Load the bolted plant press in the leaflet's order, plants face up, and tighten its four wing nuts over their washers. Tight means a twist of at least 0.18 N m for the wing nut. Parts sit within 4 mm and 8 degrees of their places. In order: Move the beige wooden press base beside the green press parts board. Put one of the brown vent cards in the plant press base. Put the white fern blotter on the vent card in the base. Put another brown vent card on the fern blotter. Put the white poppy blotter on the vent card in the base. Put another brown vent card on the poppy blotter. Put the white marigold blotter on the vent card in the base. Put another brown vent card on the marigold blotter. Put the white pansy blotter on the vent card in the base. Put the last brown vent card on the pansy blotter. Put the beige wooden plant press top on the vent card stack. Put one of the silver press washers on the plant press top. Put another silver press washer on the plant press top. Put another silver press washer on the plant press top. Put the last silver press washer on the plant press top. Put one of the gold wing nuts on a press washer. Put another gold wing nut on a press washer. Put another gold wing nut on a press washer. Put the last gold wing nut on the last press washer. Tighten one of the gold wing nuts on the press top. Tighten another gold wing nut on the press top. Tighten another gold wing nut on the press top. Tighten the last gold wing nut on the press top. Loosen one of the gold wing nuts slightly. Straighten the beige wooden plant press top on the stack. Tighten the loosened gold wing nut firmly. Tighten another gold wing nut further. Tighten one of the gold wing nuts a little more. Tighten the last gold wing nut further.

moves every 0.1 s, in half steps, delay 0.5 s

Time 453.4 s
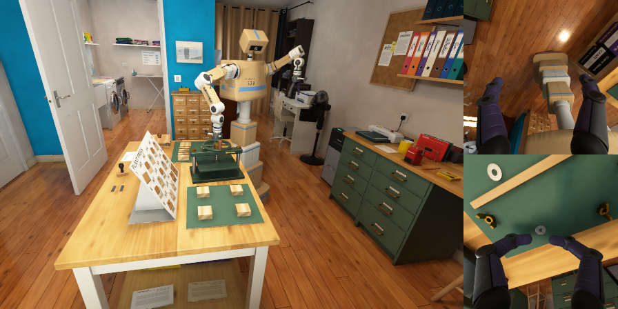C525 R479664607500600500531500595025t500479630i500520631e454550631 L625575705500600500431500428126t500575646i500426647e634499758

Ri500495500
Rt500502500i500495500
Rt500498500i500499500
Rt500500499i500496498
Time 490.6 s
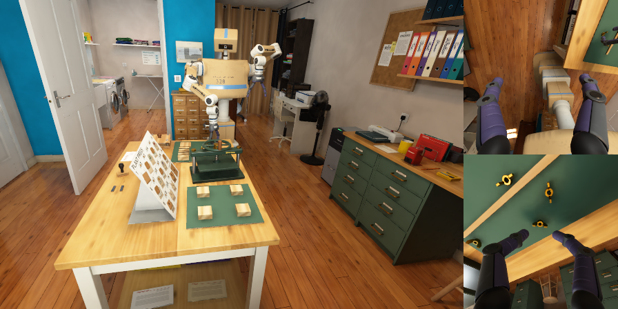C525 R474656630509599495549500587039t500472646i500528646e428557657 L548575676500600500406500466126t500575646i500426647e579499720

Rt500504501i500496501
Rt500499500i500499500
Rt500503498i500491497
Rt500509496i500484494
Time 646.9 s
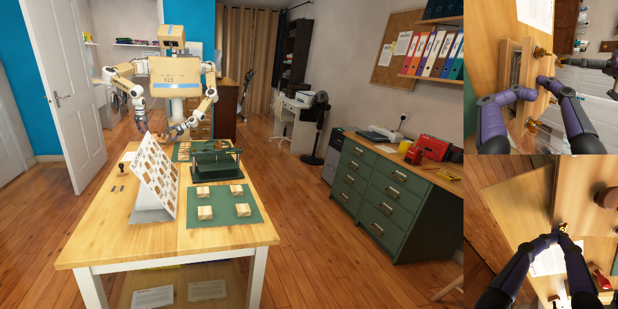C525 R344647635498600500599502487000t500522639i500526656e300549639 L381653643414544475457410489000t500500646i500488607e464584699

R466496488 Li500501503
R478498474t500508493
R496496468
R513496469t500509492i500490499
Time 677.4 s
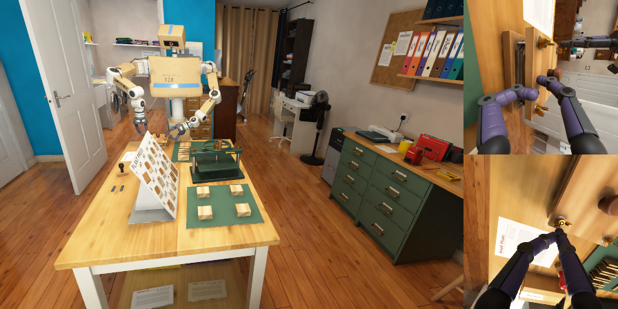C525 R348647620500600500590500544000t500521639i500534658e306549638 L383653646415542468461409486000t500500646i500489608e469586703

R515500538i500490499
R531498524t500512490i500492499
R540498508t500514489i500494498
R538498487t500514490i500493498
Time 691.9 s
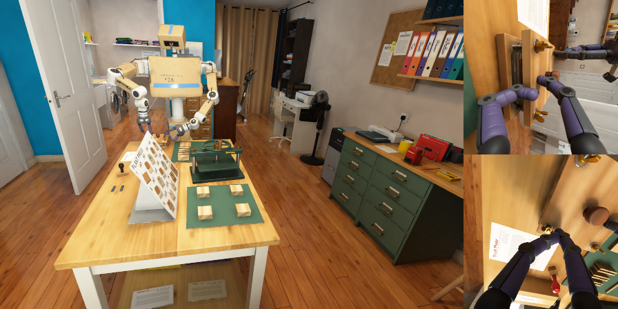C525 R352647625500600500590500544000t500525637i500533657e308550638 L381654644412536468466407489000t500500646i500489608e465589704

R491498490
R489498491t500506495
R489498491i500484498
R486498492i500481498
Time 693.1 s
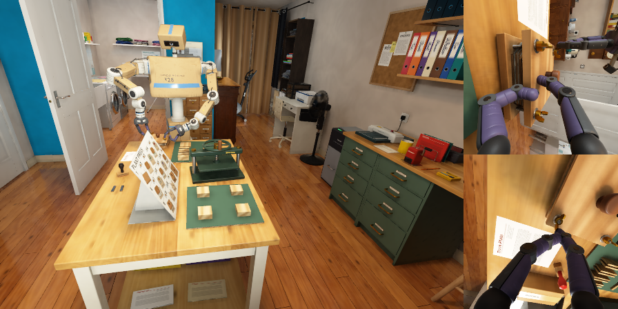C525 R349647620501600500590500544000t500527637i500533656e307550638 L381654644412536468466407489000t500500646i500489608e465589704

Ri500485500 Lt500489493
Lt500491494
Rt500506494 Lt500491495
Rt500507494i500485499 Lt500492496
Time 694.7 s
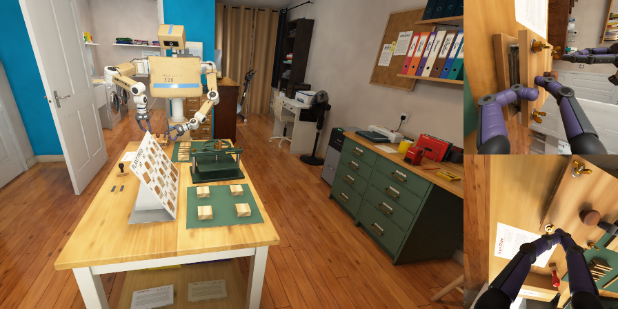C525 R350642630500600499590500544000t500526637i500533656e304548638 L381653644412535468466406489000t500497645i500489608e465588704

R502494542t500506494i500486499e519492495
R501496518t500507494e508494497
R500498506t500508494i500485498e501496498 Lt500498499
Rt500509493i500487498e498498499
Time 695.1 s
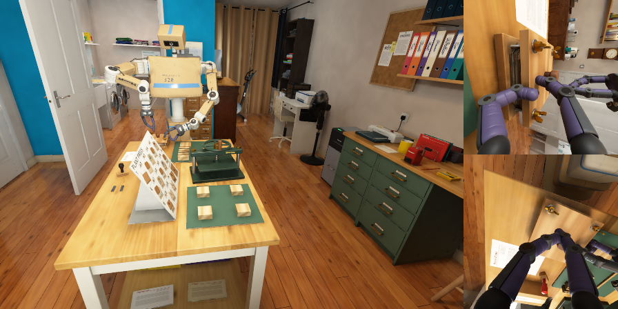C525 R351640649500600499590500544000t500525637i500533657e304547638 L381653644412535468466406489000t500498645i500489608e465589704

Rt500507495i500484497
Rt500506495i500483497 Lt500498500
Rt500507494i500486499
Rt500505495
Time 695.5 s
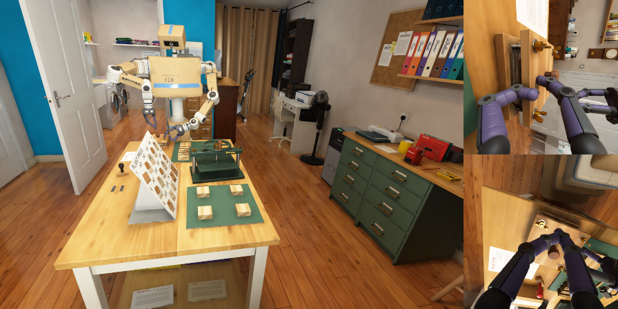C525 R351640656500600500590500544000t500525637i500532657e308546637 L381653644412535468466407489000t500499645i500489608e465589704

R503498503t500505495
Ri500486500
Rt500506494
Ri500483498
Rt500506494i500484498
Ri500490499 Lt500498499
Rt500495503i500500501
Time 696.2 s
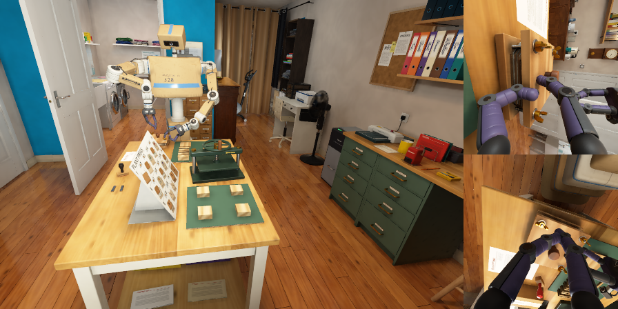C525 R351640656500600500590500544000t500526637i500533656e309546637 L381653644412536468466407489000t500500646i500489608e465589704

Rt500470516i500519499
Rt500437520i500538493
R501496503t500412505i500543488
Rt500429492i500529490
Rt500462489i500513494
hold
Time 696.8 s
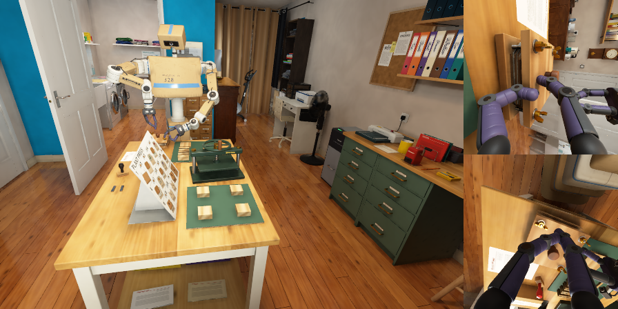C525 R351640656500600500590500544000t500521639i500534657e309546637 L381653644412536468466407489000t500500646i500489608e465589704

Ri500500499
R499498502500498500500t500505500i500493500
R499498502500486500500t500513500i500487500 L502504505501500498500
R501498503500472500500i500489500 L504508506502500496500t500498500
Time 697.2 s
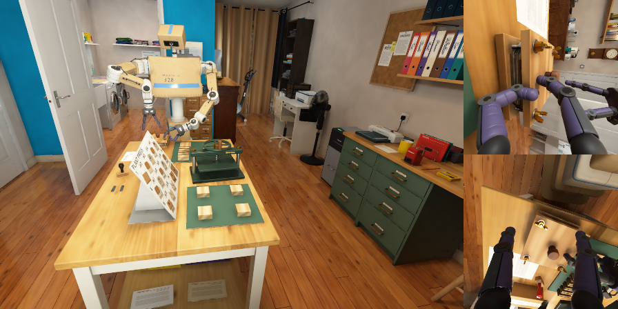C525 R351640656500600500590500544126t500429649i500576647e309546637 L381653644412536468466407489000t500500646i500489608e465589704

R501498503500456500500t500508499i500490499 L508512507502500494500
R501498503500446500500t500506500i500489500 L507514509503500493500
R499498502500438500500t500506500i500488500e503492499 L505512509t500493497
R499500502500438500500t500506500i500488500 L501510507
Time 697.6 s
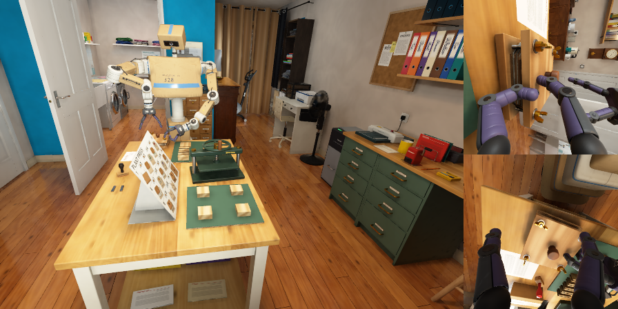C525 R351640656500600500590500544126t500425646i500574646e309546637 L381653644412536468466407489000t500500646i500489608e465589704

R499500502500438500500t500507499i500487500 Lt500490496
R501500503500438500500t500507500i500487500 Lt500489495
R501500503500438500500t500508500i500488500 Lt500488495
R499500502500436500500t500508500i500488500 Lt500487494
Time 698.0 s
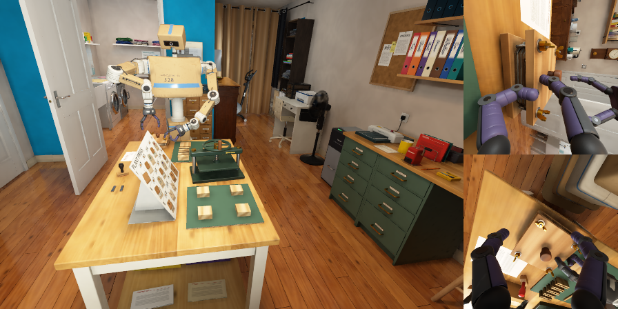C525 R351640657500600500571500571101t500440646i500557646e309545637 L382655645413538468463408488000t500506649i500489608e466588704

R499500502500438500500t500508500i500488500 Lt500486494
R499502502498438499500t500508500i500488500e503496499 Lt500485493
R501502503498436499500t500509500i500488500 Lt500484493
R501502503500438500500t500512500i500488500 Lt500483492
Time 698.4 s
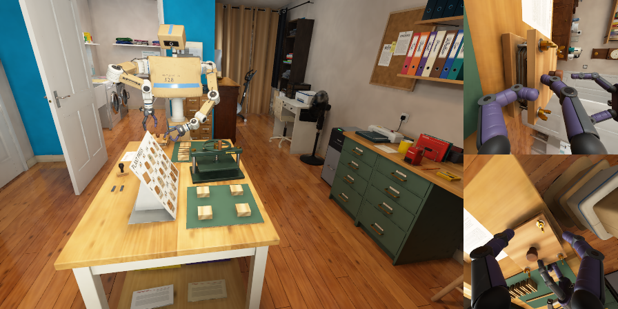C525 R351640656500600500533500594076t500449646i500541646e310545637 L382655645413538468463408488001t500507649i500489608e466588704

R501500503500438500500t500512500i500488500 Lt500482491
R499502502500438500500t500512500i500495500 Lt500482491
R499502502500438500500t500512500i500495500 Lt500481490
R499502502500438500500t500512500i500497500e507492499 Lt500481490
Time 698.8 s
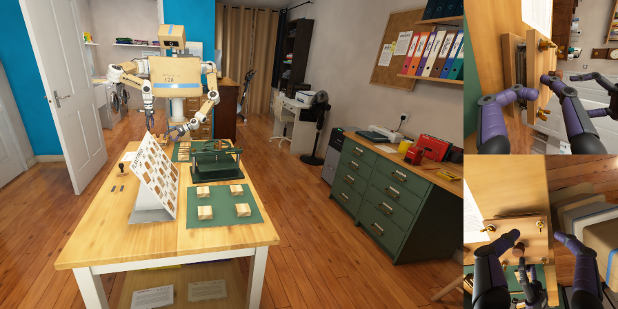C525 R351641656500600500495500600055t500458646i500529646e310545637 L382655645413538468464408488000t500506649i500489608e466588704

R499502502500438500500t500502499i500495499 Lt500480490
R502500501498440499500t500510496i500482493 Lt500480489
R501502503500440500500t500504499i500495498 Lt500480489
R501502503500438500500t500511497i500488495 Lt500480489
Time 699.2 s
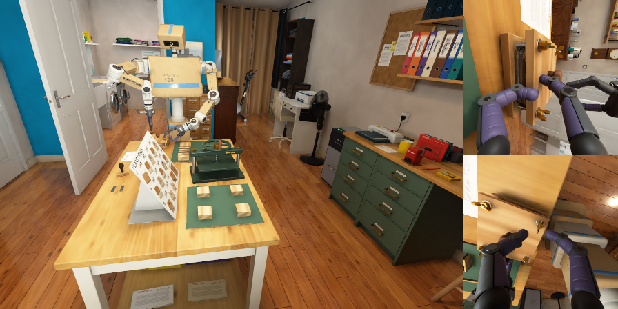C525 R351642656500600500448500585025t500474646i500516647e310544637 L382654645413538468464408488000t500504648i500489608e466588704

R501502503500438500500t500499502i500509504 Lt500480488
R501502503500438500500t500500501i500501501 Lt500479488
R499502502500438500500t500498502i500509503
R499502502500438500500t500499501 Lt500479488
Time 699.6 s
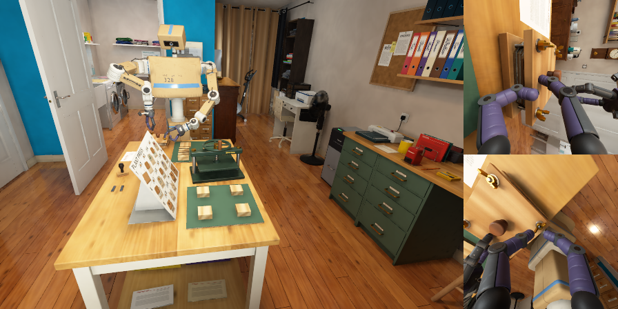C525 R351643656500600500420500560009t500483645i500509645e311543637 L382654645413538468464407489000t500503647i500489608e466588704

R500500500500436500500 Lt500479487
R502500501500438500500e505492498 Lt500478487
R501500503501438498500
R501500503501438498500 Lt500478487
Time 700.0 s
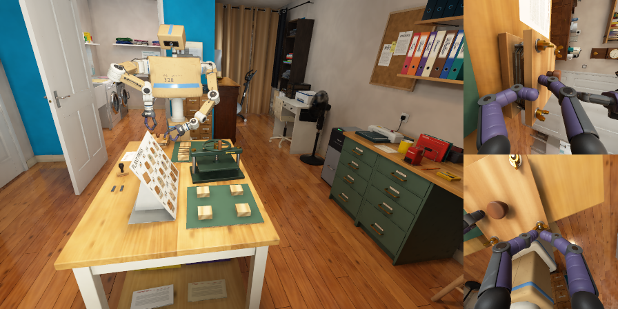C525 R351644657500600500402500520003t500487645i500507645e312544637 L381654645413538468464407489000t500502647i500489608e466588704

R501500503500438500500
R502500501498438499500
R501500503498438499500 Lt500478486
R499500502500438500500e493510501
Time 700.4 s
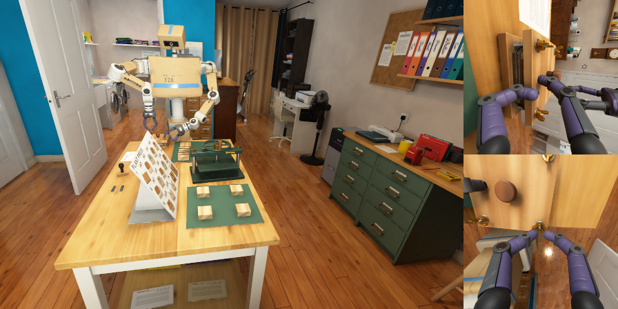C525 R351644656500600500404500471009t500487646i500513646e313543636 L381654645413538468464407489000t500501647i500489608e466588704

R499500502500438500500
R499500502500440500500 Lt500478486
R501498503500446500500 Lt500477486
R501498503500454500500
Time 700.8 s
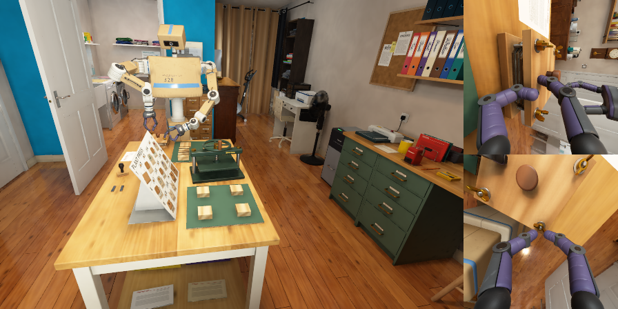C525 R351645656500600500422500437009t500487646i500513646e314543636 L381654645413538468464407489000t500501647i500489608e466588704

R502498501500470500500
R502498501500484500500
Lt500477485
hold
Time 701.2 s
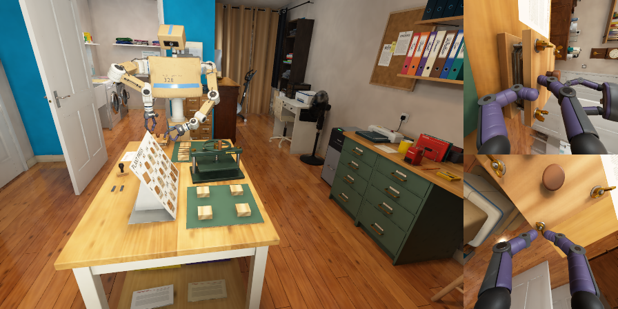C525 R351645656500600500456500410009t500487646i500513646e313544636 L381654645413538468464407489000t500501647i500489608e466588703

hold
hold
hold
R503504503500506500500
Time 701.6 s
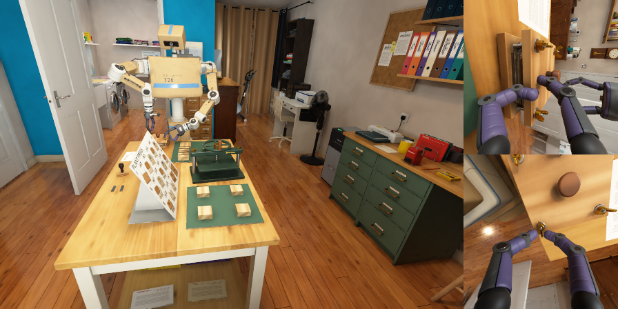C525 R351646656500600500478500402009t500487646i500513646e313543636 L381654645413537468464407489000t500501646i500489608e466588703

R505512504500510500500
R503518503
R501520503500510500500
R501512503500546500500
R501504503500588500500
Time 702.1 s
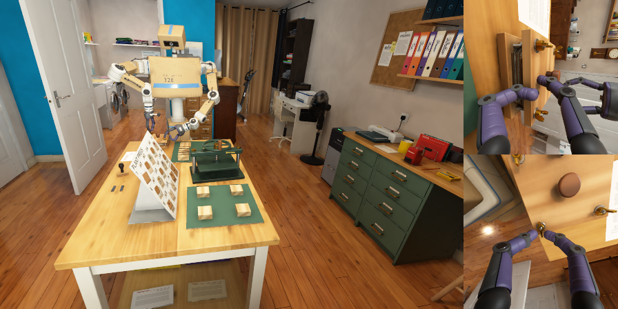C525 R351646656500600500478500402009t500487646i500513646e313543636 L381654645413537468464407489000t500500646i500489608e466588703

R501498503499610502500 Lt500476485
R499498502499618502500e495510502 Lt500476484
R501498503499616502500
R501498503500618500500i500499500
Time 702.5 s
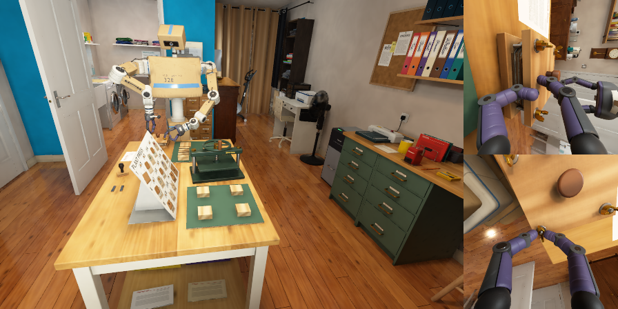C525 R352650656500600501469501405009t500487646i500513646e314546637 L381654645413537468464407489000t500500646i500489608e466588703

R501498503500614500500
R501498503500612500500i500498500
R501498503499594502500e500504500
R501498503499572502500
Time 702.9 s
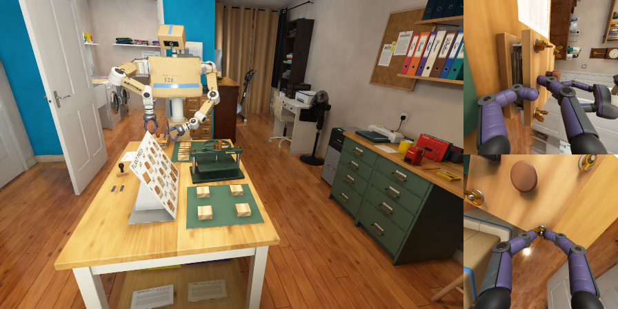C525 R352650656500600500412500453011t500486646i500514647e312549637 L381654645413537468464407489000t500500646i500489608e466588703

R501498503499558502500
R501498503500556500500t500501500
R501498503500556500500
R501498503500556500500
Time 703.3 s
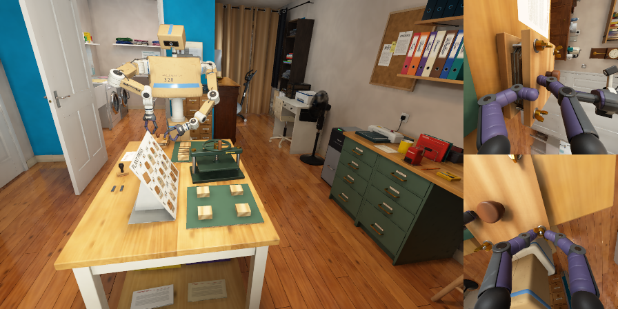C525 R352650656500600501405500530011t500486646i500514647e310552638 L381653645413537468464407489000t500500646i500489608e466588704

R501498503500558500500
R501498503500556500500
R501498503499556502500
R501498503499556502500
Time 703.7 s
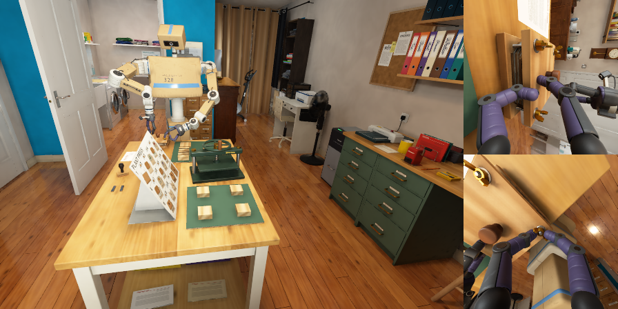C525 R352650656500600501425500567011t500486646i500513647e310553638 L381653645413537468464407489000t500500646i500489608e466588704

R501498503500556500500t500502499
R501498503500556500500e500500500
R501498503500546500500i500499499
R503498503500536500500
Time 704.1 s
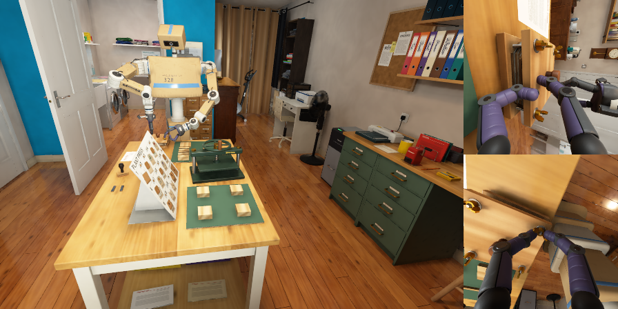C525 R352650656500600501457499590011t500486646i500513647e309554639 L381653645413537468464407489000t500500646i500489608e466588704

R501498503500528500500
R501498503500526500500
R501496503499528502500
R501496503499528502500
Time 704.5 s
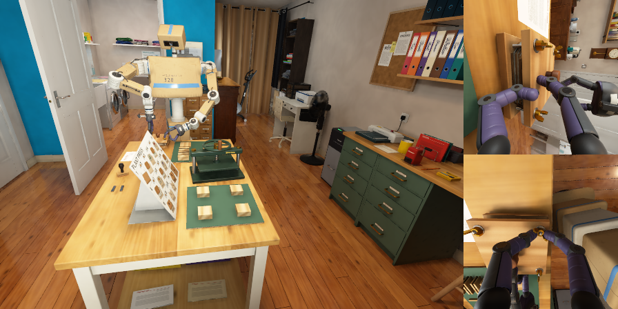C525 R352650656500600501499499600010t500486646i500513647e308555639 L381653645413537468464407489000t500500646i500489608e466588703

R501498503500528500500i500499500
R501498503500528500500
R501498503500528500500t500503499
R501498503500528500500
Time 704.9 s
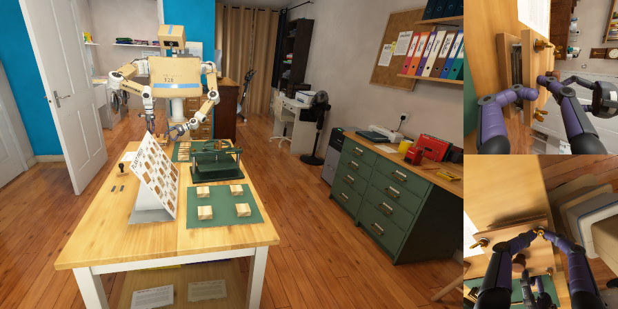C525 R352650656500600500519500598010t500486646i500513646e308556639 L381653645413537468464407489000t500500646i500489608e466588703

R501498503500528500500
R501496503500528500500
R501496503500528500500t500502500
R501498503500528500500
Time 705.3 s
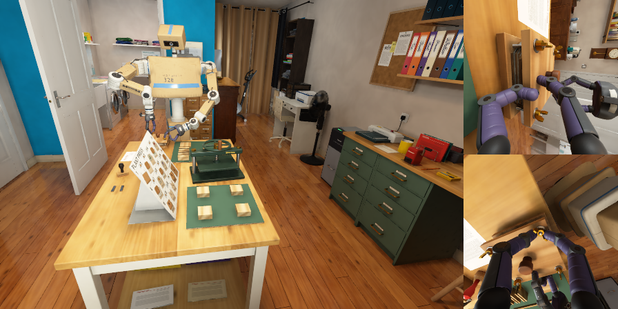C525 R352650656500600500535500594010t500486646i500513646e308556639 L381653645413537468464407489000t500500646i500489608e466588703

R501498503499528502500i500499500
R501498503499528502500t500503499
R503498503500528500500
R501498503500528500500 Lt500477484
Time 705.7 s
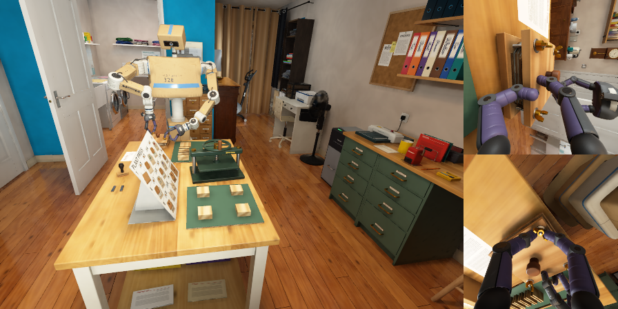C525 R352650656500600501556499583010t500486646i500513647e307557640 L381653645413537468464407489000t500500646i500489608e466588703

R501498503500528500500
R501498503500528500500e503496499
R501498503500528500500e506488496
R503498503500528500500e509484495
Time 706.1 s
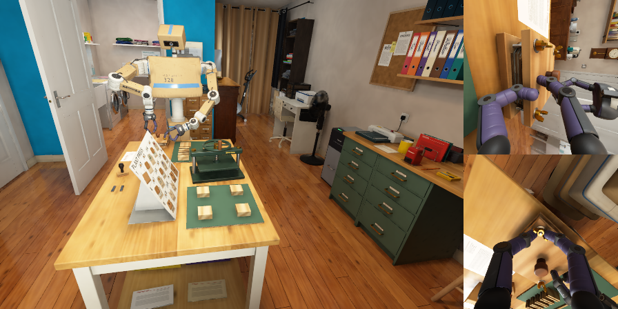C525 R352650656500600500569500572010t500486646i500513647e308558640 L381653645413537468464407489000t500500646i500489608e466588703

R501496503500528500500
R501498503500526500500t500502498
R501498503500516500500i500499499 Lt500478485
hold
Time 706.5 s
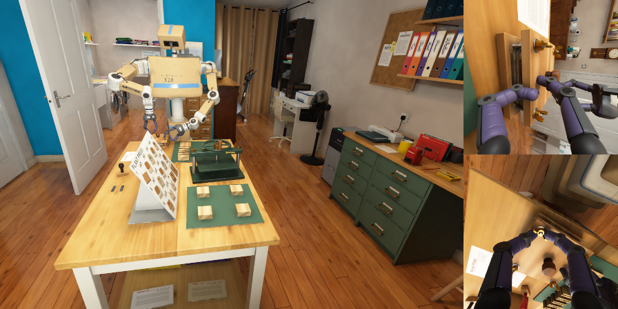C525 R352650656500600501582500557010t500487646i500513647e307558640 L381653645413537468464407489000t500500646i500489608e466588703

Rt500503499
hold
R501496503498504499500t500502499i500496499
R500496504497512501500t500505498i500491497
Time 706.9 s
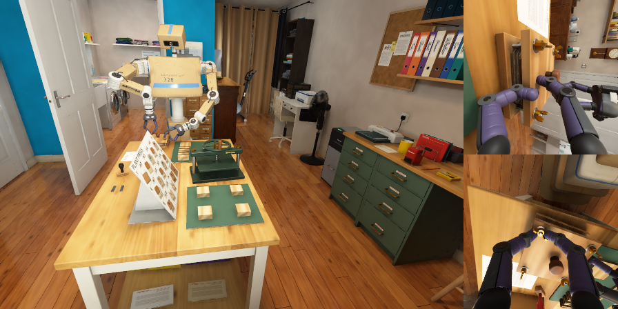C525 R352650656500600501591500541010t500486646i500513647e308556639 L381653645413537468464407489000t500500646i500489608e466588704

R502496505499522502500t500506498i500489496 Lt500478486
R503496503500528500500i500491497
R501498503500530500500t500505498i500494498
R501498503500530500500t500504499i500497499
R501496503500528500500t500503499i500498499 Lt500478486
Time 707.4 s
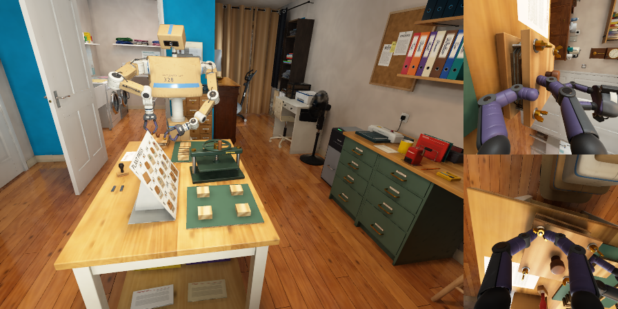C525 R352650656500600500592500538010t500486646i500513646e308556639 L381653645413537468464407489000t500500646i500489608e466588704

R501498503500528500500t500503499i500499499
R500498504500528500500t500503499
R500498504500524500500i500497499
R501498503500496500500t500505498i500494498 L501498503500500500500
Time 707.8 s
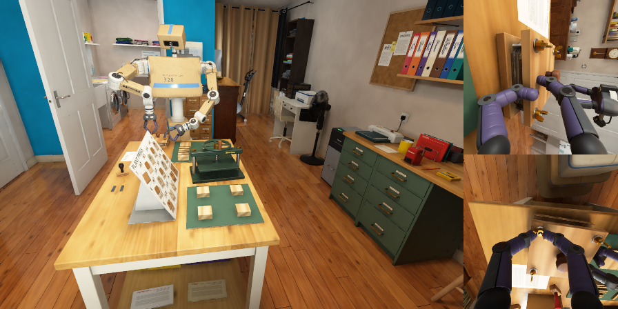C525 R352650656500600500598500520009t500486646i500511646e308557640 L381653645413537468464407489000t500500646i500489608e466588704

hold
Lt500481487
Lt500484489
hold
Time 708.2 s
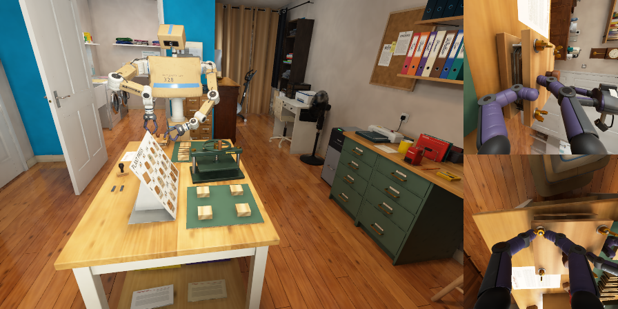C525 R352650657500600500600500503013t500484646i500514647e307558640 L381653645413537468464407489000t500500646i500489608e466588704

R502498501500500500500 Lt500486490
R502498501500480500500t500503499i500496499 L512510507502500494500
R502496501500460500500t500500499i500500499 L517514511505498493500t500487491
R502492501499450502500t500498500i500503500 L522518515506498490500t500488492
R501486503499450502500 L525520517507498488500t500488492
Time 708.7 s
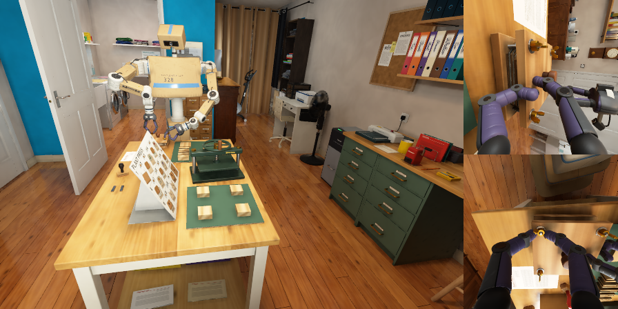C525 R352650657500600500600500508012t500485646i500514647e307558640 L380652644412536468465407489000t500493643i500489608e466588703

R504472502500450500500i500503500e506472492 L524520516507498488500t500488492
R504462500500444500500i500501500e510452487 L520520515506498490500t500487491
R509460495500420500500e516446487 L514516512505500493500t500485491
R515466491500396500500 Lt500483490
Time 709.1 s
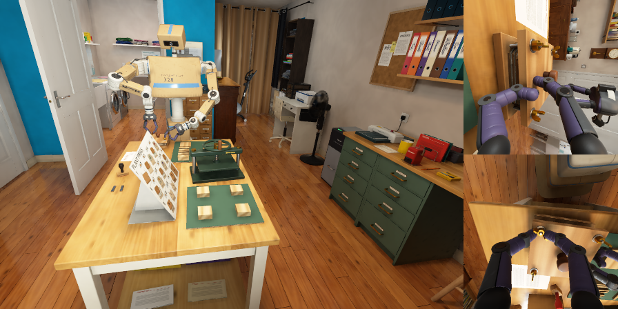C525 R352650656500600500596500526012t500485646i500514646e307557640 L381652645413538468464407488000t500495644i500489608e467587703

R526476485500382500500
R531484478500380500500 Lt500482489
R535490473500382500500 Lt500481489
R541494469500382500500e536480495
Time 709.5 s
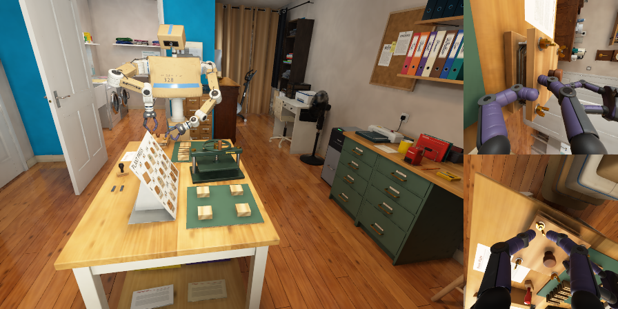C525 R352644656500600500574500568017t500483646i500517646e310549638 L383654646416543468460410485000t500503648i500489608e470586703

R545498464500382500500e540488497 Lt500480489
R547498463498384499500 Lt500480488
R547496465498384499500
R547496465498384499500 Lt500479488
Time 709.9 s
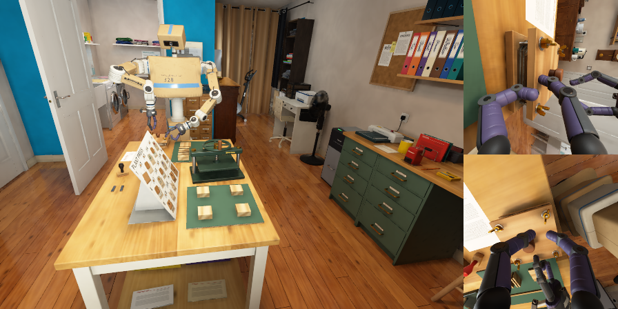C525 R357640652500600500510500599017t500483646i500517646e313546637 L383654646416543468460410485000t500503647i500489608e470586703

R546496462498384499500
R546498462500382500500 Lt500479487
R542498465500380500500e555476509 Lt500479487
R541498469498378499500
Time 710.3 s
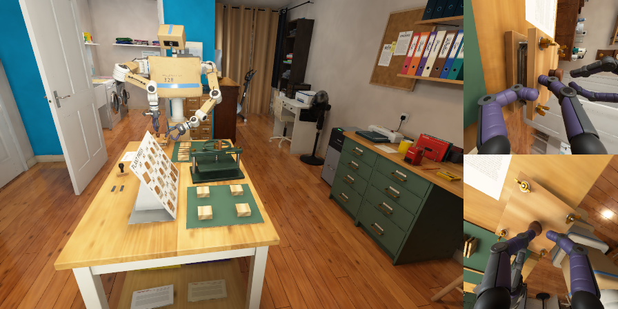C525 R367640643500600500426500567017t500483646i500517646e323542636 L383654646415543468460410485000t500503647i500489608e470586703

R534504475499380497500 Lt500478487
R527512481500384500500t500503500i500496500
R519518484500392500500t500506498i500492497
R515520491498402499500t500502500i500497500 Lt500478486
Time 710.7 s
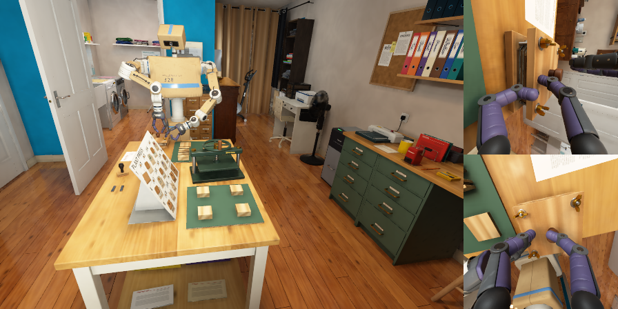C525 R375640636499600501400499502017t500483646i500517646e330540637 L383654646415543468460410485000t500502647i500489608e470586703

R507514499499432497500t500506498i500492497
R502508501501460498500t500498501i500503502 Lt500478486
R499502502500482500500t500505498i500494498
Rt500497501i500504502
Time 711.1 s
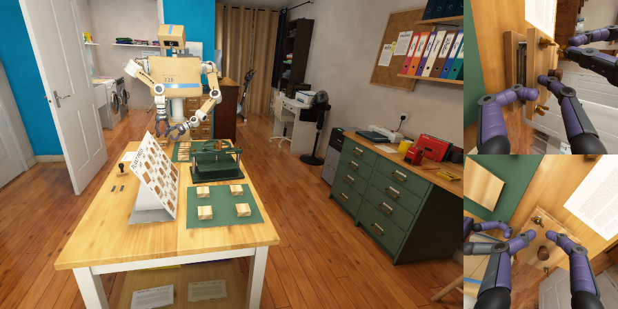C525 R382643631499600500439500421010t500486646i500513646e343536639 L383654646415543468460410485000t500501647i500489608e470586703

Ri500503501
Lt500477486
hold
hold
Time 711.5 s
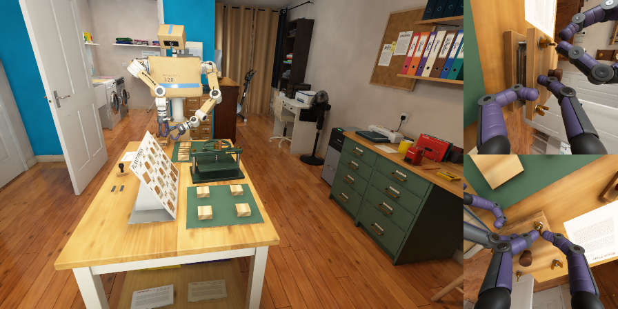C525 R383646630500600500469500405005t500489645i500510645e345536640 L383654646415543468460410485000t500501647i500489608e470586703

R504502506500506500500
R507506509500510500500
R507510509500508500500 Lt500478485
R503512503
R501514503
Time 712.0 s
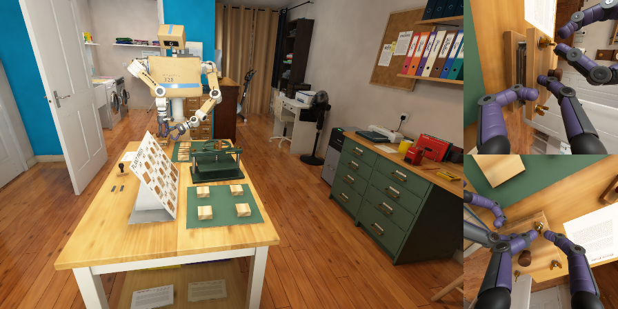C525 R383645630500600500469500405010t500486646i500513646e345536640 L383653646415543468460410485000t500501647i500489608e470586703

R501514503498508499500
R501508503498546499500
R499502502500588500500
R499498502500610500500
